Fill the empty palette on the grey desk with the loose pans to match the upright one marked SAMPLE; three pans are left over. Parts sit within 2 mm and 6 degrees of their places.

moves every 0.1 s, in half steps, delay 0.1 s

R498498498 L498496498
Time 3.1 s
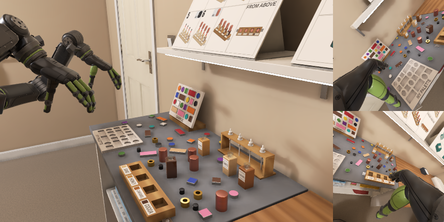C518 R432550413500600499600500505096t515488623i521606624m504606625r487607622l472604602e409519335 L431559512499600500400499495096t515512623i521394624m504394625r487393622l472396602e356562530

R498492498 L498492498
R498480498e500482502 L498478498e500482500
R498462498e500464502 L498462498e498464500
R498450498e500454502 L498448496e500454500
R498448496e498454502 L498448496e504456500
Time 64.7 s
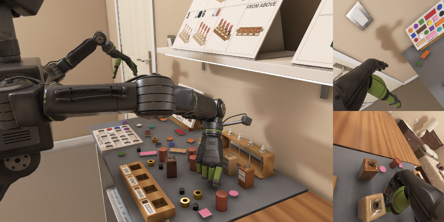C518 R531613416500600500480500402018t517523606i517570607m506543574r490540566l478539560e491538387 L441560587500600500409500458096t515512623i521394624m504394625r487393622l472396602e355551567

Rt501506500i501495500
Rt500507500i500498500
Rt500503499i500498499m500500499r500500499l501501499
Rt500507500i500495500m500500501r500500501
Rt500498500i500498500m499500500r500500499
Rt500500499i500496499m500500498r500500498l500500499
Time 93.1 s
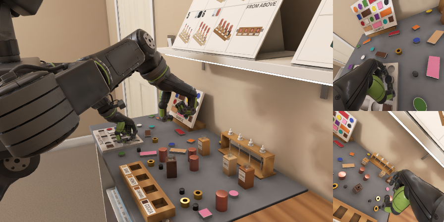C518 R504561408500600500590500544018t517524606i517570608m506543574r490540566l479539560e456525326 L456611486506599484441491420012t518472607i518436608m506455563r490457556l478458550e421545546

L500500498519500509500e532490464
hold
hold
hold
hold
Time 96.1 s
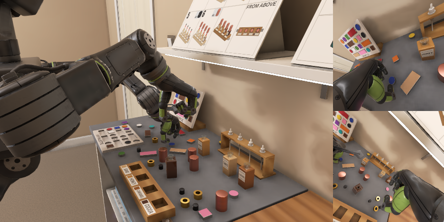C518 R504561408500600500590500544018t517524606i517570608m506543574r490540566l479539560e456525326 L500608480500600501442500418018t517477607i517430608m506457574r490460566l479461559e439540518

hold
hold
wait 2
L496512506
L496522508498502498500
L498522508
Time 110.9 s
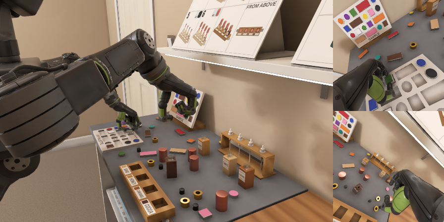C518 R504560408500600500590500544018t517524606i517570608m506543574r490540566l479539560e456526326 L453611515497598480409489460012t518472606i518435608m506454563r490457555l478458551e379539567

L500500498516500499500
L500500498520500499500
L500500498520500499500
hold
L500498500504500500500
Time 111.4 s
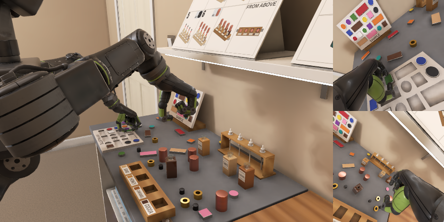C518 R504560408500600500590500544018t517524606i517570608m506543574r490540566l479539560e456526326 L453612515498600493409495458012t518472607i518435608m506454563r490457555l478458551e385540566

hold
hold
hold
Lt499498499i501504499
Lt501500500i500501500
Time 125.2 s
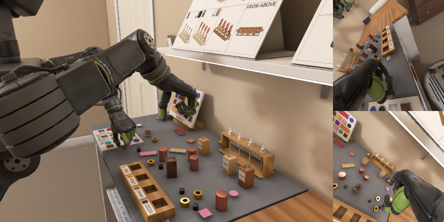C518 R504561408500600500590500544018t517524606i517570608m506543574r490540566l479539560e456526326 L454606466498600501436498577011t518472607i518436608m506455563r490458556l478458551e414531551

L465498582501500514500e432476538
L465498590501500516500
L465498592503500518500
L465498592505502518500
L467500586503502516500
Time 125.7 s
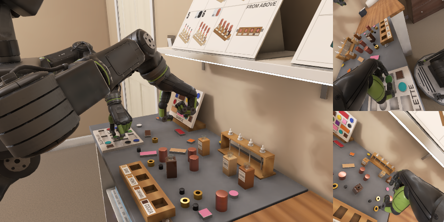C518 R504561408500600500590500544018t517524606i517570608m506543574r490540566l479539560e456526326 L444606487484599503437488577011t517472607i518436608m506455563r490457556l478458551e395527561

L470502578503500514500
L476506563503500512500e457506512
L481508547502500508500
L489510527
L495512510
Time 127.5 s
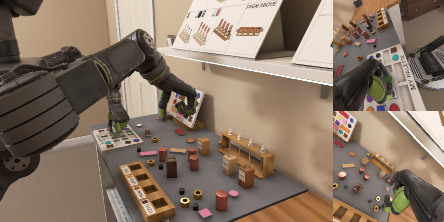C518 R504560408500600500590500544018t517524606i517570608m506543574r490540566l479539560e456526326 L437610507474597503439481577011t517472607i518436608m506455563r490457556l478458551e380532567

hold
L500500500500500498500
L498500500501500490500
L496500500503500484500
L496498498503500480500
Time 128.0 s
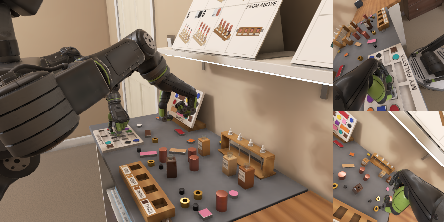C518 R504560408500600500590500544018t517524606i517570608m506543574r490540566l479539560e456526326 L437611507477597504439483577011t517472607i518436608m506455563r490457556l478458551e379532567

L496498498503500480500
hold
L498498500502500496500
hold
hold
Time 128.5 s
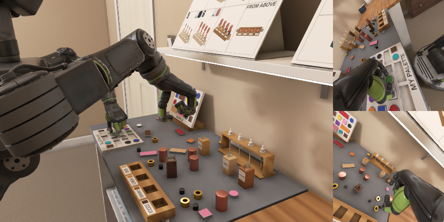C518 R504560408500600500590500544018t517524606i517570608m506543574r490540566l479539560e456526326 L437611507490599506437489577011t517472607i518436608m506455563r490457556l478458551e374533568

L498500500
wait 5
L500500500
hold
hold
hold
Lt500498499i501504498
Lt500501500i500501500
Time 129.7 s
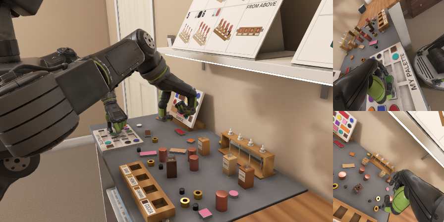C518 R504560408500600500590500544018t517524606i517570608m506543574r490540566l479539560e456526326 L437611507490599506437488577011t517472607i518436608m506455563r490457556l478458551e374533568

Lt500502500i500498500
Lt500502500
hold
Li500498500m500501504r500502504l500501502
L498496500i500499500m500500506l501502505
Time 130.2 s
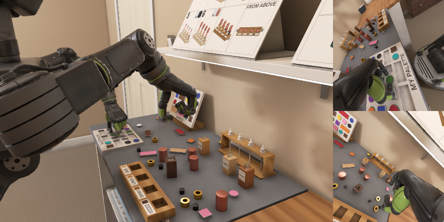C518 R504560408500600500590500544018t517524606i517570608m506543574r490540566l479539560e456526326 L437611507490599506437489577014t517474607i518434608m506455563r490457556l478458551e374533568

L498488500t500499500m500500506r500502507l500501504
L500480500500496500500t500502500i499497500m500500506r500500504
L502476500500490498500m500501505r500500504l500500502
L512478503498480498500
L528482506498472496500m500500502r500500502
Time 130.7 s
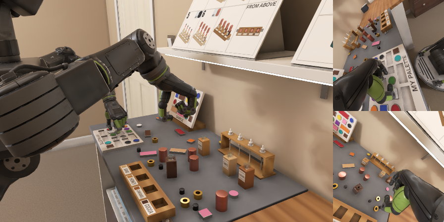C518 R504560408500600500590500544018t517524606i517570608m506543574r490540566l479539560e456526326 L438608507490599506433489574017t517475607i517430608m506457573r490459563l478460557e373532568

L540490506498468496500r500500502l501500502
L544496506498466496500
L544498508500466496500r500501501
L544498508500466496500l500501501
L544498506500466494500
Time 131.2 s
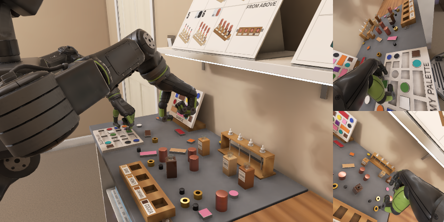C518 R504560408500600500590500544018t517524606i517570608m506543574r490540566l479539560e456526326 L449606509492600502414493550018t517476607i517430608m506456574r490460566l479460559e376531567

L544498506500466494500
L544498508500466496500
L544498508502464496500
L544498506502466496500e538500492
L542498506502466494500
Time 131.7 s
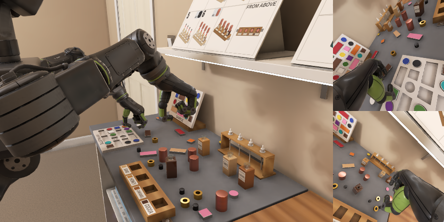C518 R504560408500600500590500544018t517524606i517570608m506543574r490540566l479539560e456526326 L462606511496600500402496520018t517476607i517430608m506456574r490460566l478461559e385533566

L542498508502466494500
L538498506502468496500
L532502504502476498500
L524512503500484498500
L514518503500490498500
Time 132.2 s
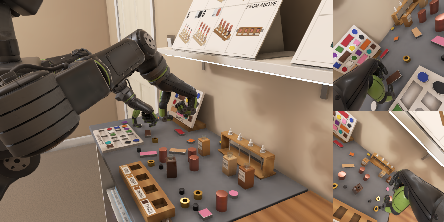C518 R504561408500600500590500544018t517524606i517570608m506543574r490540566l479539560e456525326 L472606512499600501400499494018t517476607i517430608m506456574r490460566l478461559e395535562

L504516502
L498510500
hold
hold
L498498500
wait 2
L502510498
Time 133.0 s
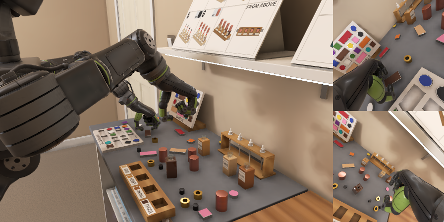C518 R504561408500600500590500544018t517524606i517570608m506543574r490540566l479539560e456525326 L474610512500600501400500490018t517476607i517430608m506456574r490460566l478461559e397537562

L504520494
L502520496
L500512500e508502496
L498504500
L498500500
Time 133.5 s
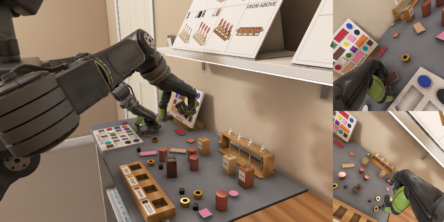C518 R504561408500600500590500544018t517524606i517570608m506543574r490540566l479539560e456525326 L475614511500600501400500491018t517476607i517430608m506456574r490460566l478461559e399539561

hold
Lt501494500i501506500
Lt500493500i500503500
Lt500497498i501503498m500500499r500500499l501500499
Lt499503499i500502499m500500501r500499500l501500500
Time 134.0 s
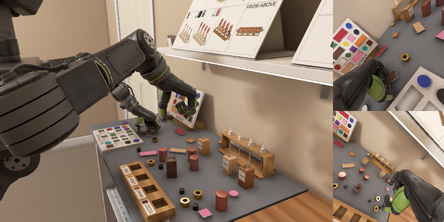C518 R504561408500600500590500544018t517524606i517570608m506543574r490540566l479539560e456525326 L475614511500600501400500491012t518472607i517433608m506456574r490460566l478461559e399539561

Lt500501499i501505499m500500499r500500499
Lt501497499i501506499m500500497r500500497l500499498
L498496500t501494498i501505498l501500497
L498492500m500500497r500500497l501500497
L498484500t501494498i501506498m500500497r500500497l501500498
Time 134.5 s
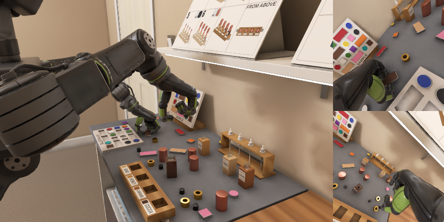C518 R504561408500600500590500544018t517524606i517570608m506543574r490540566l479539560e456525326 L475614511500600501400500491012t518473606i518436607m506456572r490460564l479461558e399539561

L498474500m500500497l500500498
L498468500t500495498m500500497r500500497l500500498
L498476500
Li501507497m500500497r500499497l500499498
hold
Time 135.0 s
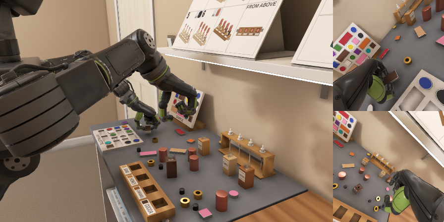C518 R504561408500600500590500544018t517524606i517570608m506543574r490540566l479539560e456525326 L475608511500600501400500491011t518472606i518435608m506456567r490460559l479461554e398536561

Lm500500497l500499498
L496498500500498500500
L490488503498494500500m500499498r500499499l500499499
L480480505496492502500
L458482508496486504500
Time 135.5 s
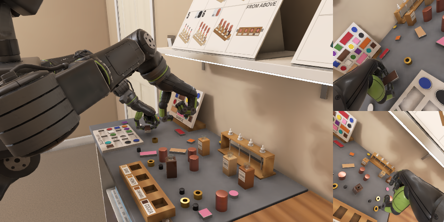C518 R504561408500600500590500544018t517524606i517570608m506543574r490540566l479539560e456525326 L474608511500600500401500489011t518472606i518435608m506456563r490459557l478459552e398536561

L434492510494480506500r499499499
L419496513494476506500e447498519
L412498511492474506500e443502517
L414500509492476506500e443502515
L422504506494478506500
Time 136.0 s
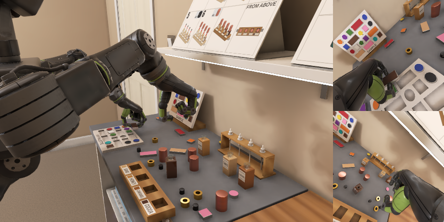C518 R504561408500600500590500544018t517524606i517570608m506543574r490540566l479539560e456526326 L457606514496600494405495471012t518472606i518435608m506455563r490458556l478459551e386536565

L438508505496484504500
L454514505496490504500
L476514503
L490512501
hold
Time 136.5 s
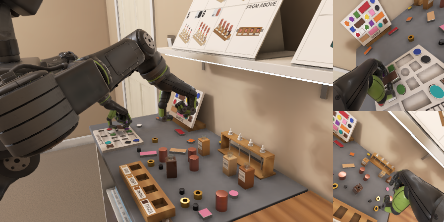C518 R504560408500600500590500544018t517524606i517570608m506543574r490540566l479539560e456525326 L443608515494599490409490459012t518472606i518435608m506455563r490458556l478459551e376538568

L500502500
hold
hold
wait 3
L500502500
L500506500
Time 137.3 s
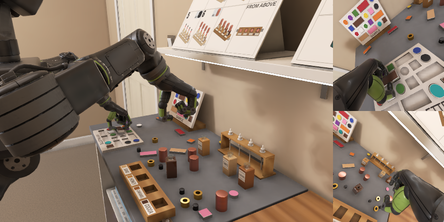C518 R504560408500600500590500544018t517524606i517570608m506543574r490540566l479539560e456525326 L442609515493599490409490459012t518472606i518435608m506455563r490458556l478459551e376539568

L500508500
L500506502
L500504504
L500502506
hold
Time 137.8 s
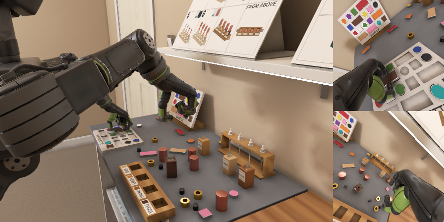C518 R504560408500600500590500544018t517524606i517570608m506543574r490540566l479539560e456525326 L443611515493599490409490459012t518472606i518435608m506455563r490458556l478459551e376540568

L498502502502500498500
L496504500512500493500
L496502498519500489500
L498502498514500491500
hold
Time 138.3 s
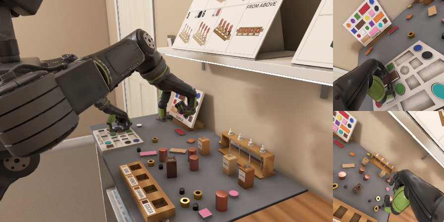C518 R504560408500600500590500544018t517524606i517570608m506543574r490540566l479539560e456525326 L443612516499600499409499459012t518472606i518435608m506455563r490458556l478459551e378541567

hold
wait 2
Lt500498499i500504498
Lt501500500i500501500
L498494500t500502500i500498500
L498488500
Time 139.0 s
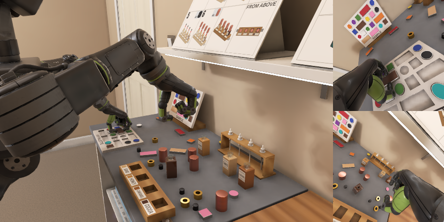C518 R504560408500600500590500544018t517524606i517570608m506543574r490540566l479539560e456525326 L443612516500600499409499459012t518472606i517435608m506455563r490458556l478459551e379541567

L501478510t499502500
L501470526t499503500i499497500m500500501r500500501l500500501
L499472552502500500500m500501505r500500503e442482505
L497482582m500502507r500501503l501502505e414488505
L498490600m500501507r500502507l500501503e404494501
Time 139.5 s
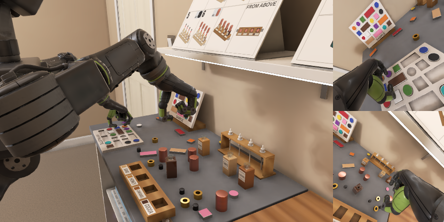C518 R504561408500600500590500544018t517524606i517570608m506543574r490540566l479539560e456526326 L443607521500600500409500459018t517476606i517431608m506456564r490458557l478459552e372538568

L498498600500502498500m500500506l501502504
L499504584m500499504r500500504l501502503
L497510562r500500502l501501503
L498512538m500500501r500500502
L499516516m500500501
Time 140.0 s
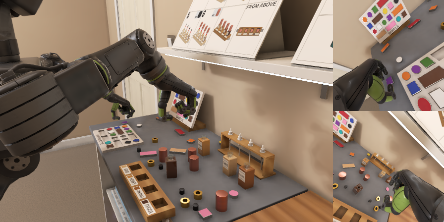C518 R504560408500600500590500544018t517524606i517570608m506543574r490540566l479539560e456525326 L442607545500600500409500460018t517476606i517430608m506456573r490460565l479462558e353539567

L500514502l500499501
hold
hold
hold
hold
hold
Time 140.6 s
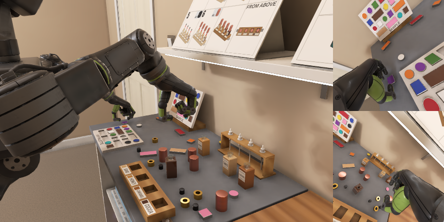C518 R504560408500600500590500544018t517524606i517570608m506543574r490540566l479539560e456525326 L442609547500600500409500459018t517476606i517430608m506456574r490460566l478461559e352540567

hold
hold
L500498500
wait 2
L502510502502500500500
L504520504
L504520502
L502512502
L498506500
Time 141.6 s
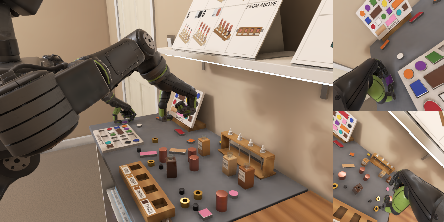C518 R504560408500600500590500544018t517524606i517570608m506543574r490540566l479539560e456525326 L443613547500600501409500460018t517476606i517430608m506456574r490460566l478461559e354540568

hold
hold
L500498500t500494500i501506500
Lt500493500i500502499
Lt500497499i501503498m500500499r500500499l501500499
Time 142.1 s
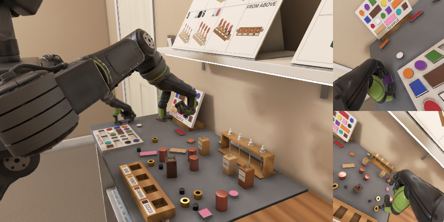C518 R504560408500600500590500544018t517524606i517570608m506543574r490540566l479539560e456525326 L443614547500600501409501460014t517474606i517433608m506456574r490460566l478461559e354541568

Lt500501500i500501500m500500501r501500500l501500500
Lt500502499i501504499m500500499r500500499
Lt500498499i501505499m500500497r500500497l500500498
L500498500t500496498i501506498
L500492500m500500497r500500497l500500497
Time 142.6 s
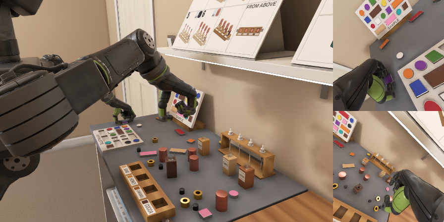C518 R504560408500600500590500544018t517524606i517570608m506543574r490540566l479539560e456525326 L443614547500600501409501460012t517473606i518436607m506456572r490460564l479461558e354541568

L500486500t501494498i501506498m500500497r500500497l501499498
L498476500i501507498m500500497l501499498
L498468500t500495498m500500497r500500497l500499498
L500476498m500500497l500500498
Lm500500497r500499497l500500498
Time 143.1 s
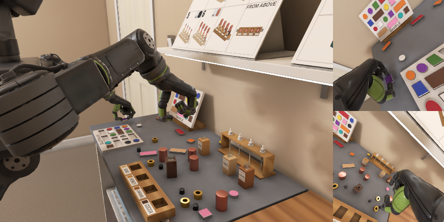C518 R504560408500600500590500544018t517524606i517570608m506543574r490540566l479539560e456525326 L443608547500600501409501459011t518472606i518435608m506456567r490460560l479459554e353540567

L500498500
Li501507497m500499497r500499498l500499498
hold
L500492500500506500500
L500486498498514500500r499499499
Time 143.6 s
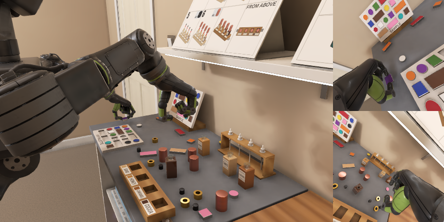C518 R504560408500600500590500544018t517524606i517570608m506543574r490540566l479539560e456525326 L443608547500600501408500460012t518472607i518435608m506455563r490459557l478459551e353540567

L499486486496522500500
L497490474496528500500
L498494466496532500500r500498499
L498496462496536502500
L498498462496536502500
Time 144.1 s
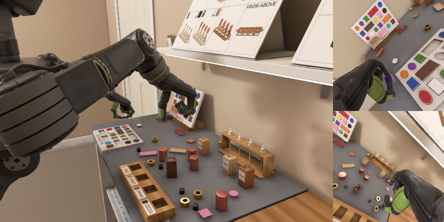C518 R504560408500600500590500544018t517524606i517570608m506543574r490540566l479539560e456525326 L443606541499600498401499483012t518472607i518435608m506455563r490457556l478459551e350539567

Re500502500 L498498462494536502500e510490501
L498498460494536504500
L498498462496536504500
L498500460496536504500
L498500460496538504500
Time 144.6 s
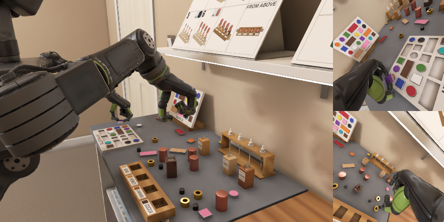C518 R504560408500600500590500544018t517524606i517570608m506543574r490540566l479539560e456526326 L442606531494600495402495517012t518472607i518435608m506455563r490457556l478459551e353537567

L498498462496538504500
L498498462496536504500
L498500460496536504500
L498500460498536504500
L498498460498536504500
